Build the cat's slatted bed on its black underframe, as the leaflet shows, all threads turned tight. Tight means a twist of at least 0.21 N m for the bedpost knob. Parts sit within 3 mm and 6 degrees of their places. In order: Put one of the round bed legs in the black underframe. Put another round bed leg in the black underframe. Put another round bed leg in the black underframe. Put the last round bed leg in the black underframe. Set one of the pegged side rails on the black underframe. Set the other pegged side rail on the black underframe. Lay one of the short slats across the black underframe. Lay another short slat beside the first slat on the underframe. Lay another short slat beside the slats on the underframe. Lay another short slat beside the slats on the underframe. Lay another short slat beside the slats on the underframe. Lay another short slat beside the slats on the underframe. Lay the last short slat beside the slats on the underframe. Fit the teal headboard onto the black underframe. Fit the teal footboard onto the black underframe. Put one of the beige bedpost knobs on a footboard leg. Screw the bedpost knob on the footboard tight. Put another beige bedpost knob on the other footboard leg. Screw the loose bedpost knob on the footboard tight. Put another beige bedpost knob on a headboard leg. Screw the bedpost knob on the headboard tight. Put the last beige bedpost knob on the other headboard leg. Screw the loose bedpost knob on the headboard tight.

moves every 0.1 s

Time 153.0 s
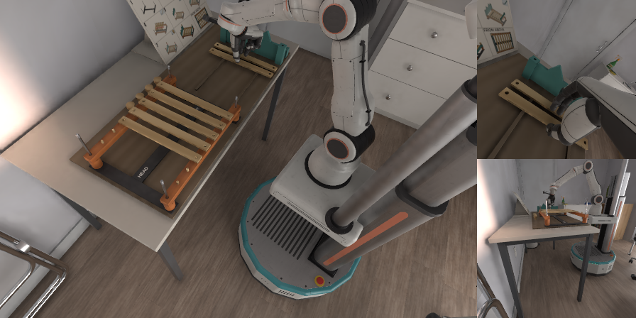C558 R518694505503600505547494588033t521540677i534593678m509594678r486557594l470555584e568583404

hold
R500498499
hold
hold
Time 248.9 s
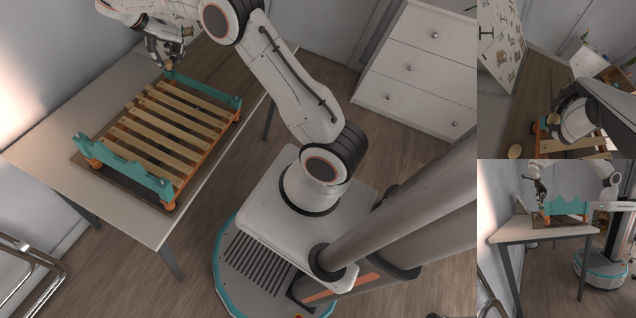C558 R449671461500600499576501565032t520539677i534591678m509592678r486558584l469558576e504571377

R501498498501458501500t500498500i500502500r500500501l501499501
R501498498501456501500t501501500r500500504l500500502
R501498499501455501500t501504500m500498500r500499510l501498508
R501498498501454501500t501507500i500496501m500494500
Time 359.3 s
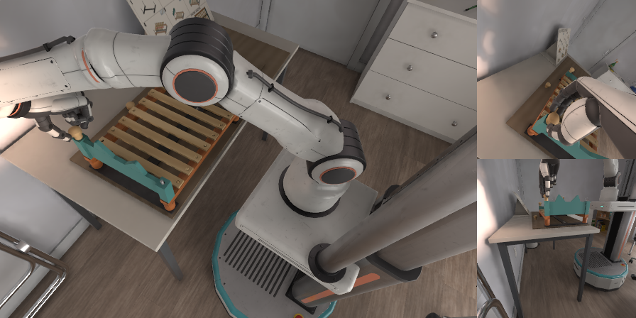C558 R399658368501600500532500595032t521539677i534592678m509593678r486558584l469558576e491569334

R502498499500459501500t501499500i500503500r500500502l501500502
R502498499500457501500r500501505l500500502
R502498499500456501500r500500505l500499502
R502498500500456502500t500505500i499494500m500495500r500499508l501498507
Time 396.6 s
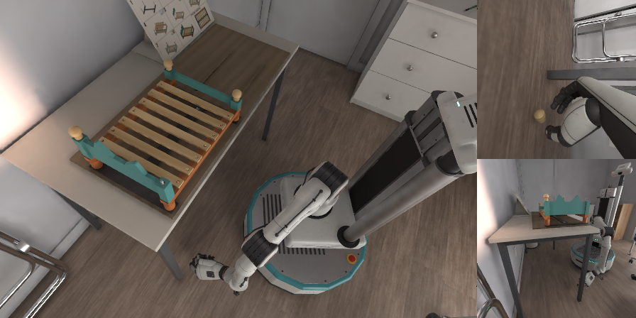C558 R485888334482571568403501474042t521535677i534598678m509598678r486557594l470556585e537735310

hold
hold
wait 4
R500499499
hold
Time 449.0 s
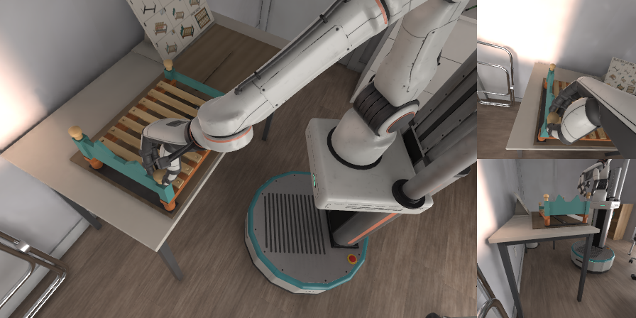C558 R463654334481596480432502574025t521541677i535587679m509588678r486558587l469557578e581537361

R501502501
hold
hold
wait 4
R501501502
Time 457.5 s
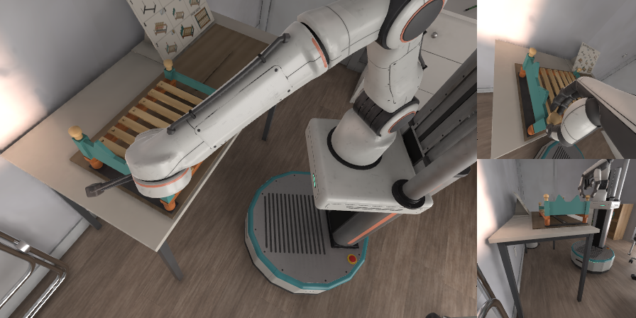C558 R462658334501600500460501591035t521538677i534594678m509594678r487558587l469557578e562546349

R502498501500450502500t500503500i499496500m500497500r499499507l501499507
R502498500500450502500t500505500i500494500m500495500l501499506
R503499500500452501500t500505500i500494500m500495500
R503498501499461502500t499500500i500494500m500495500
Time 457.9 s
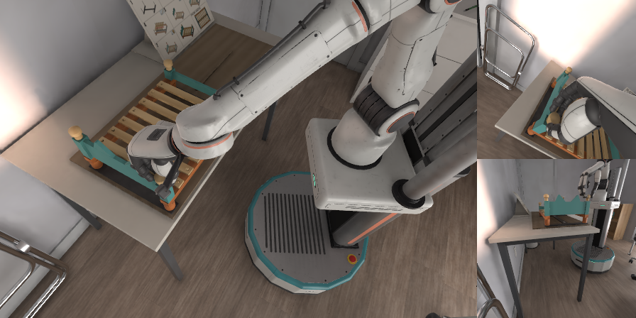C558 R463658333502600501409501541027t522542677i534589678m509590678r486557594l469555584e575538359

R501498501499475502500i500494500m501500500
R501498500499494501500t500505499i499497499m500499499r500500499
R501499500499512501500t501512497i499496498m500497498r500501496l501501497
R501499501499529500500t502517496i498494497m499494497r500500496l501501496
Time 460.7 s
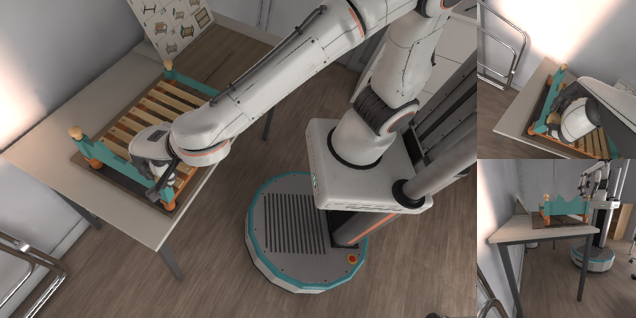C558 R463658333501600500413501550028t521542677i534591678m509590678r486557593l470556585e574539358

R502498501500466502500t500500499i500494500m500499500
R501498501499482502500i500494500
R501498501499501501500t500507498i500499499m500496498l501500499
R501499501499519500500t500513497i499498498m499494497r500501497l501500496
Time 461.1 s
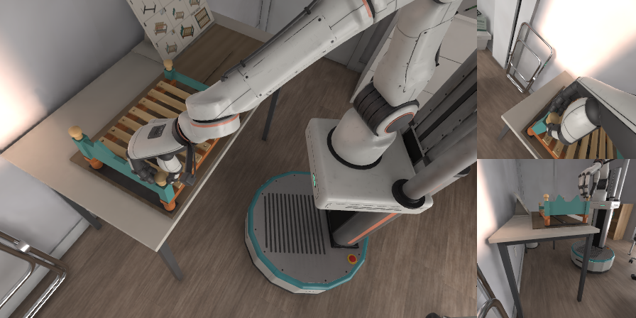C558 R463658333500600500403500524026t522541677i534587679m509589678r486557593l470556585e578537361

R501500500500535500500t501515497i499497498m499494498r500500496
R500499500500545500500t501515497i499495499m499493498r500500496l501501496
R500499501500549500500t501515496i499494498m500492497r500500496l501501496
R500499501500550499500r500501496
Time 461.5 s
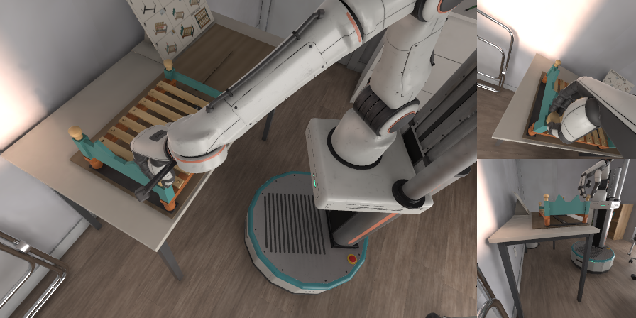C558 R463657333499600499434500575024t521544677i534587678m509589678r486557588l470557579e569542354

R500499501500550499500r500501496l500501497
R501499501500552498500r500501496l500501497
R501499501500553498500
R501499501500553498500t502515496r500501496l500501497
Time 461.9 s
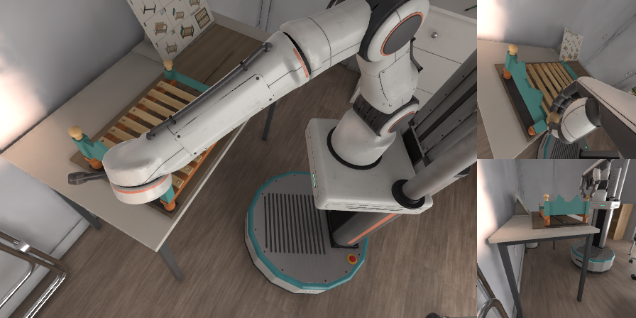C558 R463657334499600500506500600024t521544677i534587678m509589678r486558584l470558576e552554345

R501499501500553499500
R502499501499551499500t501511497i499496499m500494498
R502499501498543499500t500504499i500498499m500498499r500500501l500500501
R501499501498531499500t499500500i500501500m500501500r500499502l500499502
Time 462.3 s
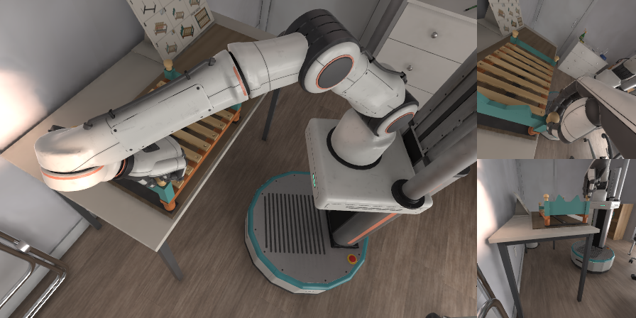C558 R463657334499600501571500570024t522543677i534588678m509589678r486558581l469559574e537569344

R501499501499516499500t499499500i500501500m500501500
Rt500498500i500502500m500502500r500500501
R502499501t500498500i500502500m500502500
R501499501499500500500t500496500i500504500m500504500
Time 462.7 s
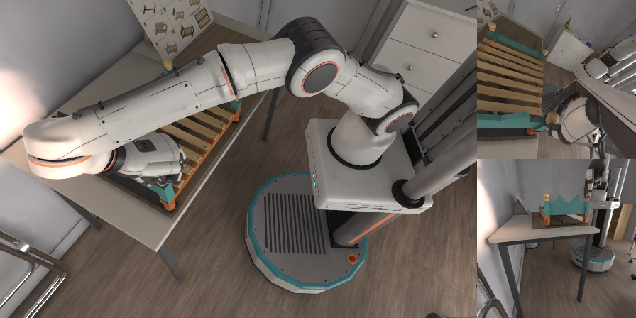C558 R463657334500600500581500559029t521541677i534590678m509592679r486558583l469558575e534572345

R501499501t500497500i500503500m500503500
Rt500499500r500499503l501500502
R501499501500498500500l501498504
R501499501500489500500l501498504
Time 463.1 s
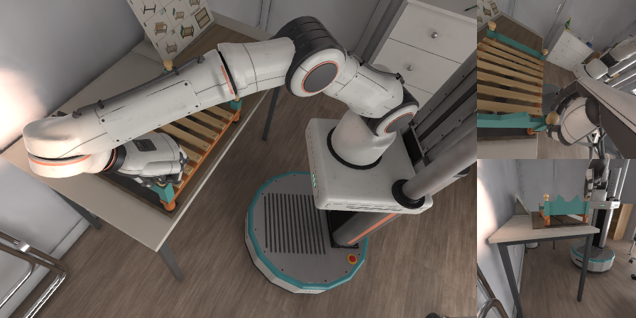C558 R463657334500600500580500560035t521538677i534593678m509595679r486557586l469557578e534572345

R501499501500477500500i500501500m500500499r500500503l501498504
R502498500500462501500l501499504
R501498500501451501500r500500503
R501498500501447501500r500500503l500500502
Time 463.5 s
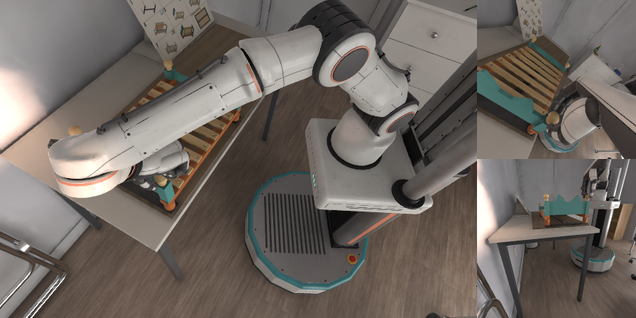C558 R463657334501600499540500592035t521539677i534594678m509594678r486557589l470555582e543562343

R501499500501446501500r500500503l500500502
R502498500500448501500r500500503
R502498500500449501500
R501498501500449502500
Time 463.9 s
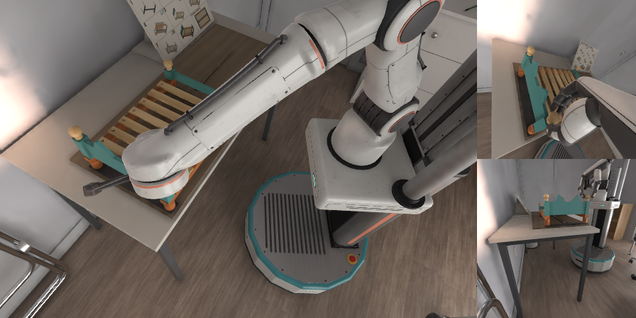C558 R463658333501600500462501593035t521539677i534594678m509594678r486557593l470555584e561547349

R502498501500451502500t501503499m500499500
R502498501500451502500t500506499i500496500m500496500
R502498501500451502500t500505500
R502498501499460501500t500499500i500496500m500496500
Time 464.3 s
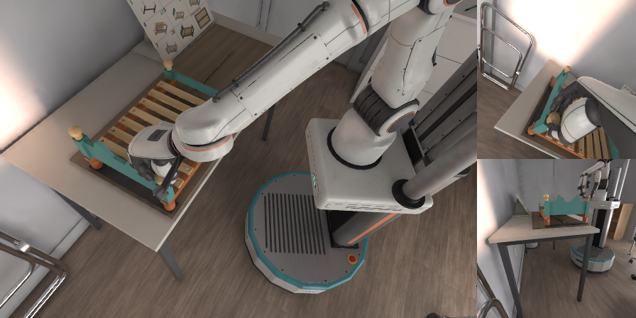C558 R463658333501600501410501543028t521542676i534591678m509591678r486557593l470555584e575539359

R502498502499472501500i500496500m500495500
R501498501499491502500i500496500m499500500
R501498501499509501500t500499500i499496500m500501500
R501499500499526500500t500503500i499500500m500498499l500501500
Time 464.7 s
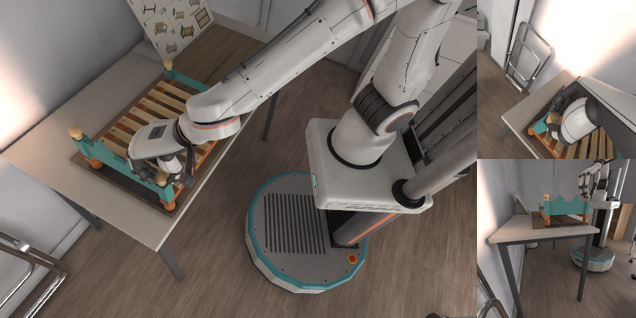C558 R463658333500600500404500526028t521540676i534588678m509591678r486557593l470555584e578537361

R500499501500540500500t501509498i499498499m500494498r499501497l500501497
R500500501500548500500t501513497i499495498m500492497r500500496l501501496
R500500501501550499500t501512497i499494498r500500496
R500499501501550499500t501512497m499493498r500500496l501501496
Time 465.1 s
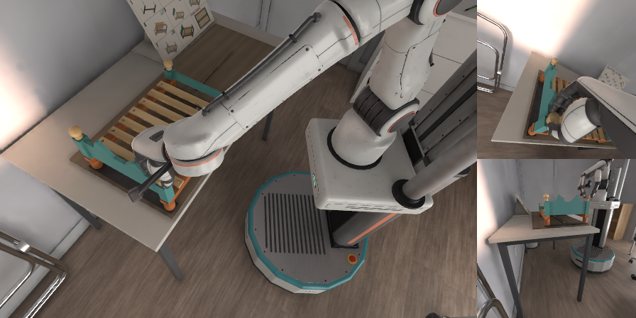C558 R463658334499600499440500580024t521543676i534587677m509589677r486557589l470556581e567543353

R501499500500551499500m499493498r500500496
R501499501500552499500t502512497r500501496l501501497
R501499501500553498500r500501496l500501497
R501499501499553498500
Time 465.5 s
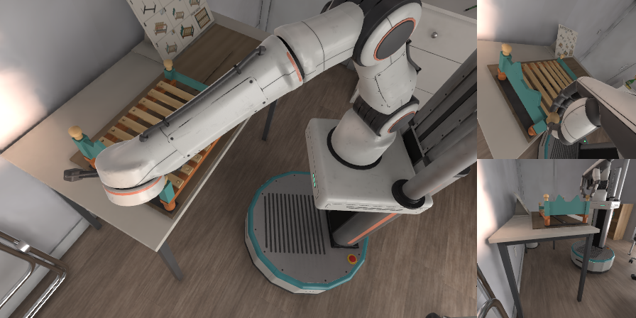C558 R463657334499600500513500599024t521543676i534587678m509589678r486558585l470558577e550556344

R502499501499554499500r499501496l500501497
R502499501499550499500t500507498i500497499m500496498r500500499l500500499
R501499501499538499500t500501500i500499500m500499500r500500501l500500501
R501499501499520499500t500499500i500501500m500501500
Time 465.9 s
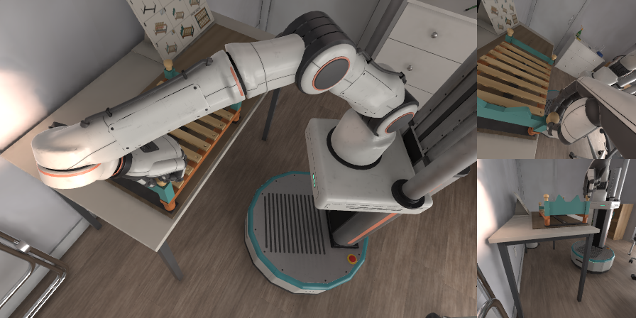C558 R463657334499600501574500567025t521542676i534588678m509589678r486558582l469558575e536570344

R501499500499496499500t500499500i500502500m500502500r500500502
R501499500499474500500t500498500i500502500m500502500
R501499501500457501500t500498500i500502500m500503500
R501499501500449501500i499502500
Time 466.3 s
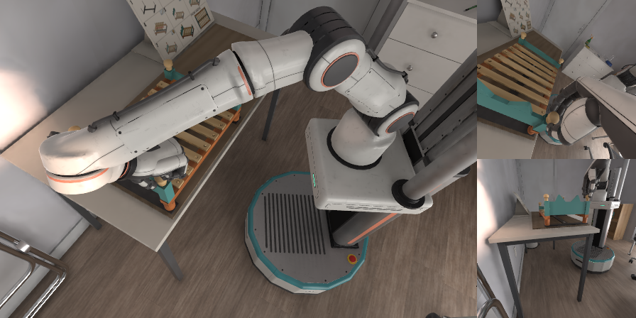C558 R462658334500600500552500586030t521540676i534590678m509592678r486558584l469558576e541564343

R502498500500445500500i499503500m500503500r500500502l501499502
R501498500501446501500i500502500r500499503l500499502
R501498500501447501500i500502500m500501500r500498504l500499502
R502499500500448501500r500498504l500499502
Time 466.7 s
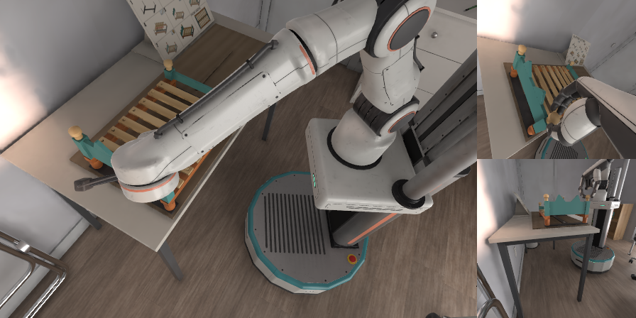C558 R462658334501600500475500597033t521540676i533593678m509594678r487556587l469557578e558549347

R502499500500449501500t500499500i500501500r500500503l500500502
R502499501500450502500t500503500i500497500m500496500r499502505l501499506
R502498500499451502500t500504500i500496500m500495500
R503498500499454502500i500496500m500495500
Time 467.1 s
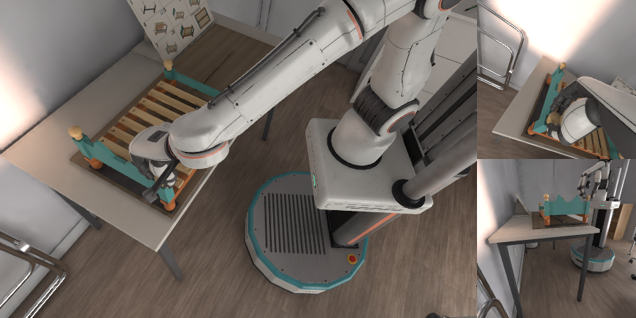C558 R463658333501600500415501553029t522541676i533591678m509591678r486557593l470556584e573539357

R502498501499465502500t500499500i500496500m500494500r500500501
R501498501499478501500i500496500m500499499
R501498501499497501500i500495500
R501499500500516501500t500503500i500499500m500497499
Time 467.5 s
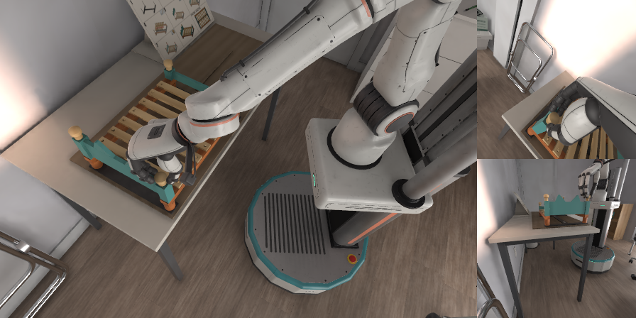C558 R463658333501600500403501523027t521540676i534588678m509590678r486557594l470556585e578537362

R501499500500532500500t500508499i499498499m500494499r500500497l500500498
R501500501500543500500t501513497i499495498m500491498r500500496l501500496
R501500501500548500500t501513497i499494498m500491497r500500496
R501500501500550499500t501513497i499493498m500490497r500500496l501501496
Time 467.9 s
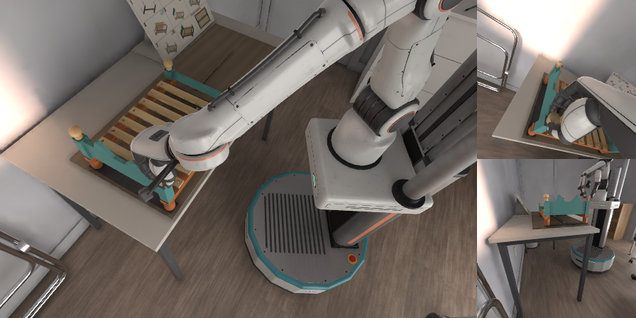C558 R463658333499600499431500573024t521543676i534587678m509588679r486557590l470556581e570541354

R501499501500551499500r500500496l501501496
R501499500500552498500i499494498r500500496
R501499500500552498500t501514496r500501496l500501497
R501499500500553499500m499491496r500501496l500501497
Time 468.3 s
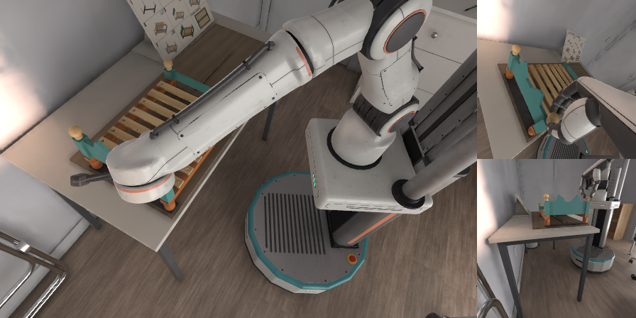C558 R463657334499600500501500600024t521543677i534587678m509588679r486557586l470557577e553553345

R502499501500554499500
R502499501499553499500t501511497i499495499m499492497r500501497l500501498
R502499500498544499500t500505499i500498500m500497499r499500500l500500499
R501499500498533499500t499500500i500501500m501501500r500500502l500500501
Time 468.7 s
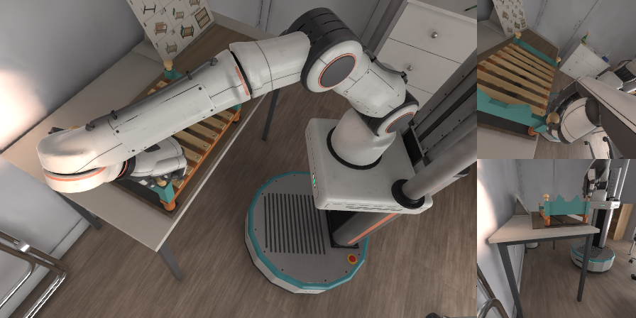C558 R463657334499600501569500572024t522543677i534587678m509588679r486558582l469558574e537568344

R501499500499510499500t500499500m501501500
R501500500499486500500t500498500i500501500m500502500
R502499500499466500500t500497500i500502500m500502500
R501499501500452500500t500496500i500503500m500504500
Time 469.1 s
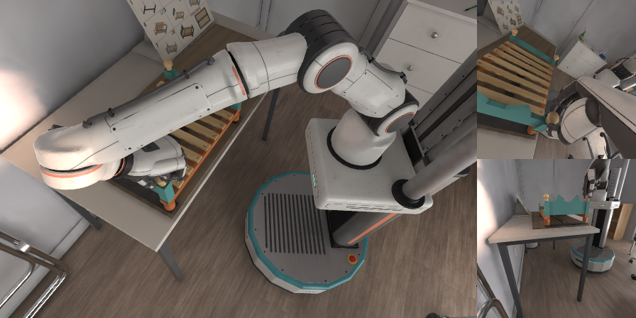C558 R463658334500600499561500579029t521540677i534590678m509591679r486558584l469558576e539566344

R501499501501446501500t500498500i499503499
R501499500501445501500m500504500r500499502l500499502
R501498500500446501500i500502500m500502499r499500504l500500504
R501498501500448501500m500500499r499500505l500500504
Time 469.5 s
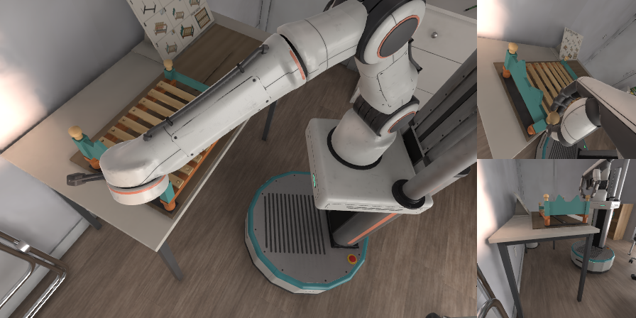C558 R463658334501600499486501599035t521538677i533593678m509595679r486557586l469557578e555551346

R502498501500448502500t500501500r500500506l500500504
R502499500500450502500m500499500r500500506l501498505
R502499500500450502500t500506500i500496500m499494500r500500504
R502499500500450502500
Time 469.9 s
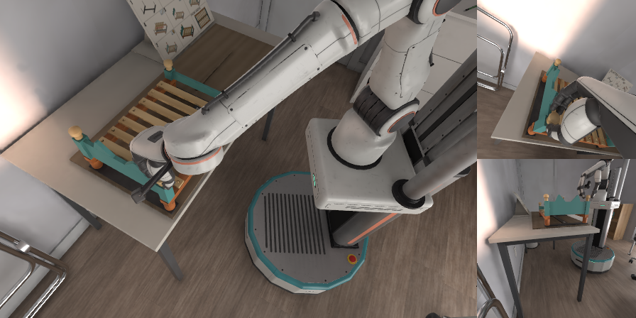C558 R463658333501600500422501563032t522540677i534593678m509593678r486557594l470556584e571540356

R503498500500457502500t500505500i500495500m500494500
R503498501500468502500t500499500i500495500m500494500
R501498501499481501500i500495500m500499499
R501498500499492501500t499503499i499500500m500498499
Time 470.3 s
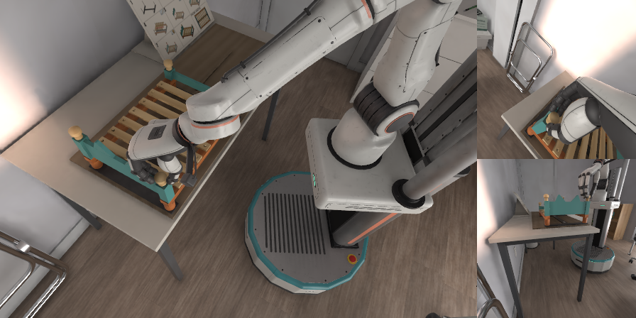C558 R463658333500600500402500519027t522540677i534588678m509588679r486557594l470556584e578537362

Rt500510498i499499499m500497498r500500498l500500499
Rt501515497i499497499m500494498r500500496l501500496
Rt501512498i500496499r500500496
Rr500500496l501501496
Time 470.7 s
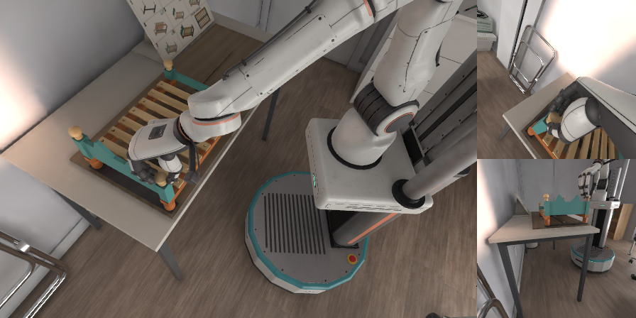C558 R463658333500600500402500517024t522543677i534588678m509589678r486557590l470556581e578537362

R500499501500501500500t501510497r500500496l501501496
R500499501500508500500r500500496
R501499500500518500500r500501496l500501497
R501500500500531500500t501511497i499496499r500501496l500501497
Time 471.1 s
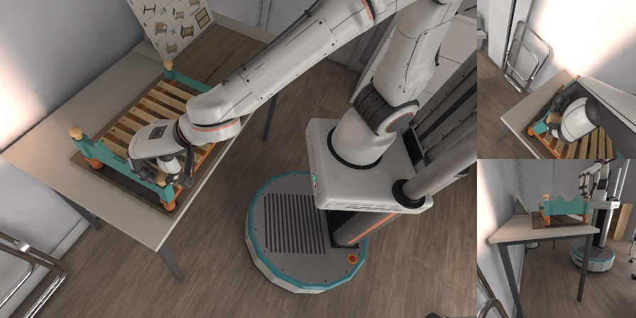C558 R463658333500600500405500530024t521543677i534588678m509589679r486557586l470557577e577538361

R500500501500543499500t501513497i499495498m500492497r500501496l500501497
R500499501500548499500t501515496i499494498r499501496l500501497
R500499501500549499500r499501497
R501499501500550499500t502515496r499502498l500501499
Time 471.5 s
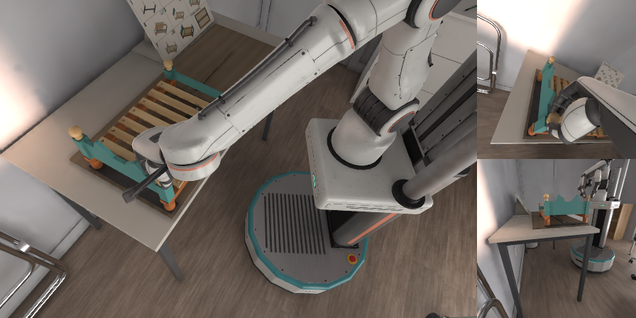C558 R463658334499600499444500583024t521543677i534587678m509589678r486558581l469559573e566543352

R501499501500551499500m499492497r500502499l500501499
R501499501500553498500
R501498501500554498500r500502499
R502499501499554499500
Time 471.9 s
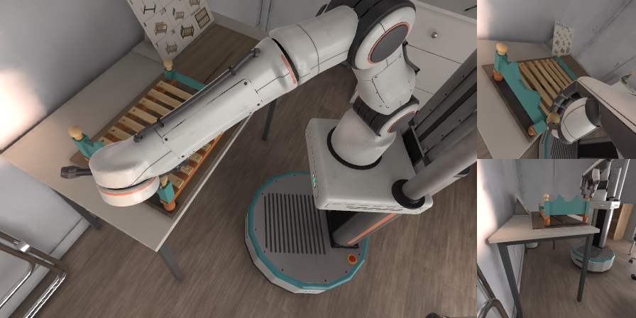C558 R462658334499600500519500598024t522543677i534587678m509589678r486560580l469560572e549557344

R502499501499554499500t502513496i499495498m500493497
R502499501499547498500t501506499i499498500m500497499
R502499501499535499500t499500500i499500500m500501500r500499500
R502499501499512500500t499499500i500501500m500501500
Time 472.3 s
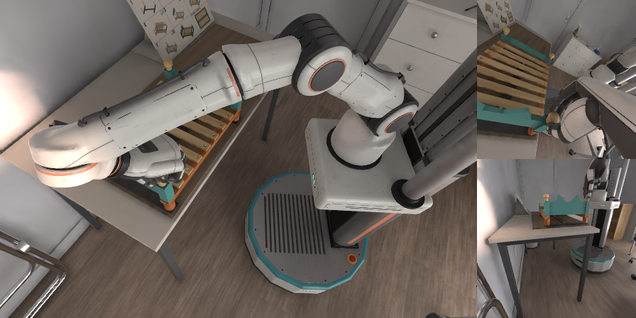C558 R463658334500600501576500565025t522542677i534588678m509589679r486561579l469560572e535570345

R501499500499489500500t499498500i500501500m500502500
R501499500499468500500t500498500i500502500m500502500
R501499501500454500500t500496500i500503500m500504500
R501498501500447500500t500497500i500504500
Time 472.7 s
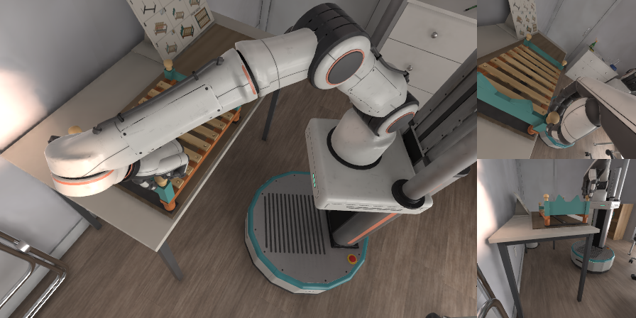C558 R463658334500600499546500589031t521539677i534591678m509592678r486560579l469560572e542563343

R501498500501446501500t500499500i500503500m500503500r500499502l500499502
R501499500501446501500r500498508l501496504
R502499500500447501500r500499507l500498506
R502498500500448501500r500499505l502497506
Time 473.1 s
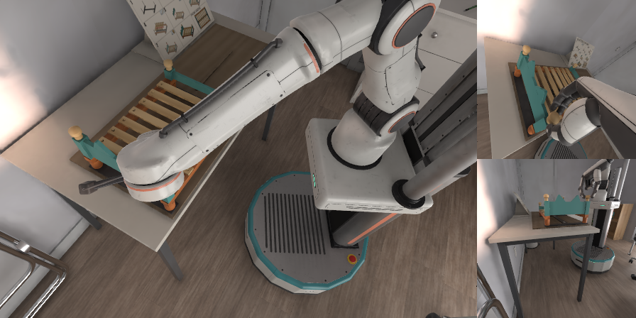C558 R463658333501600500469501595035t521538677i534594678m509595679r486558586l469557576e559548348

R502498501500449502500r500500503l501499507
R502499501500451502500t500506500i500495500m500494500r500499507l501499506
R502499501500452502500
R502498501500457502500t500506500i500494500m500494500l500500502
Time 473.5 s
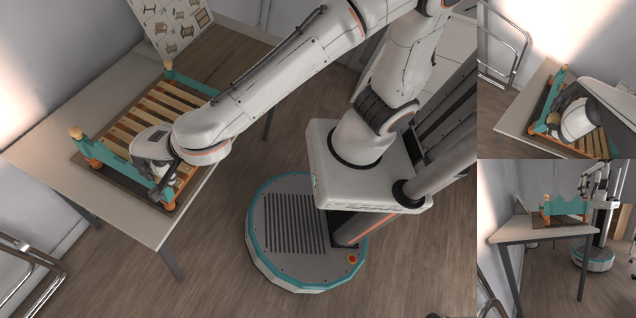C558 R463658333501600501412501548027t522542677i534590678m509591679r486557593l470555584e574539358

R502498501499468501500t500501499i500494500m500497499
R501498501499484501500t500502499i500499500
R501498501499503501500t500507498i499497499m500495498r500500499l501500499
R501499501499521501500t500513497i499496498m500494498r500500496l501501496
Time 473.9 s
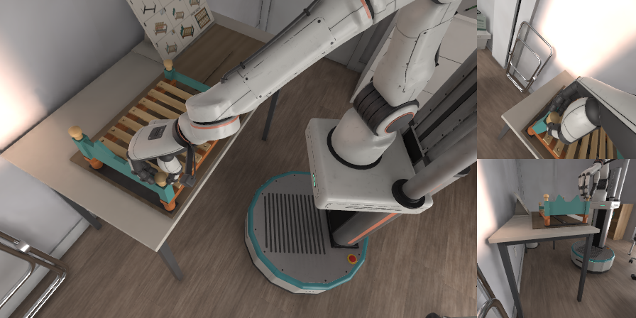C558 R463658333500600500403500525025t522543677i534588679m509590679r486557594l470555584e578537361

R500499501500536500500t501515497i499494498m500492497
R500499501500546500500t501515496i499493498r500500496l501501496
R500499501500549500500r500500496l501501496
R500499501500550499500m499492497r500500496
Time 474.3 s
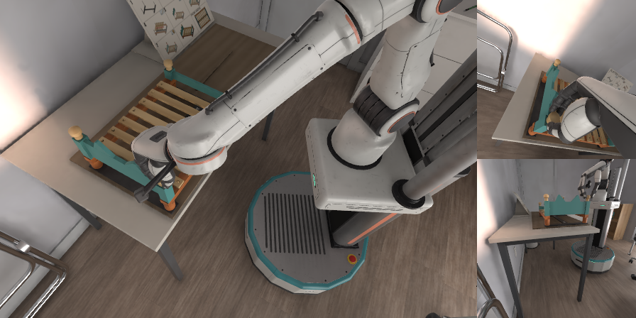C558 R463658333499600499435500576024t521544677i534587678m509589679r486557588l470557579e569542353

R501499501500551498500i499494498r500501496l500501497
R501498501500551498500t502515496r499501496l500501497
R501498501500552498500
R501498501500554499500r499501496l500501497
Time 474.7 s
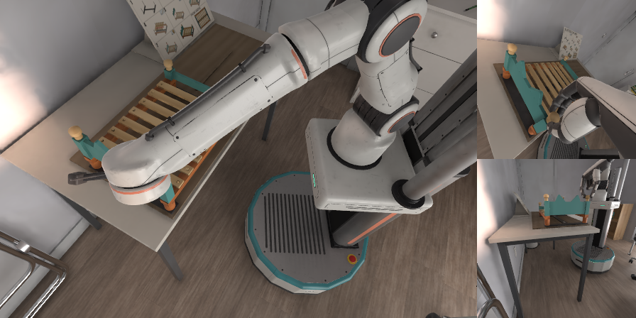C558 R463658334499600500507501600023t522544677i534587678m508589678r486558583l470558575e551554344

R502498501500554499500
R502498501499551499500t501510498i499495499m500494498r500501499
R502498501498542499500t500503499i500499499m500499499r500500501l500500501
R502499501498528499500t499500500i500501500m500501500r500499502l500499502
